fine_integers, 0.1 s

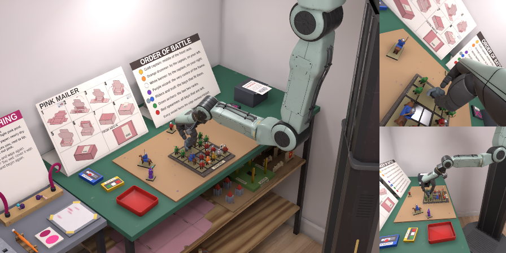R 476 -338 80, -8 -20 -98, 74 -67 8, 13, tips 20 33 149, 20 79 150, 9 53 82, -14 50 73. Base. Camera 287 1518 1370, 8 -83 -55, -100 -9 -1
47552,-33803,7954,27239,12013,-2348,1340,1984,3331,14873,2023,7905,15048,862,5257,8198,-1397,4961,7251,0,0,0

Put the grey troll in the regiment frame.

47544,-33708,10144,27242,12019,-2356,1288,1979,3407,14872,1996,7888,15040,762,5057,8698,-1397,4861,7851,-9,1,-4
